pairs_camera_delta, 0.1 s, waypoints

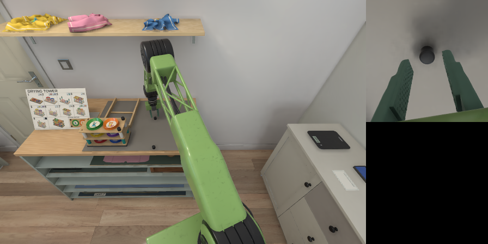R -221 -46 1317, 0 72 70, 96 -19 20, 42. Base. Camera 921, 0 -72 -69

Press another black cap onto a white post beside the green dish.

position x=+1 y=+11 z=+10 rotation rx=+0.0 ry=+0.2 rz=+0.2 | base forward=+0 left=+1 turn_left=+0.0
